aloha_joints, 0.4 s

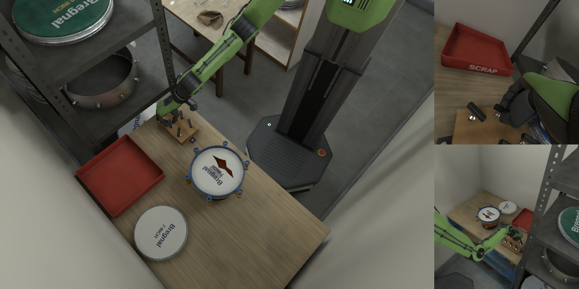R joints 12 25 66 -51 47, 516 -431 70, 2 3 -100, 70 -71 -1, 12, tips 14 33 124, 24 59 126, 6 61 125, -10 43 56. Torso joints 895. Base. Camera 944 79 1116, -38 -25 -89, -55 84 0
[0.201, 0.435, 1.154, -0.884, 0.823, 0.13, 0.014, 0.033, 0.124, 0.024, 0.059, 0.126, 0.006, 0.061, 0.125, -0.010, 0.043, 0.056, 0.895, 0.000, 0.000, 0.000]

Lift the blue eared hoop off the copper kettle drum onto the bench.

[0.201, 0.435, 1.154, -0.884, 0.823, 0.23, 0.015, 0.028, 0.124, 0.024, 0.066, 0.126, 0.006, 0.065, 0.125, -0.010, 0.040, 0.064, 0.895, 0.000, 0.000, 0.000]
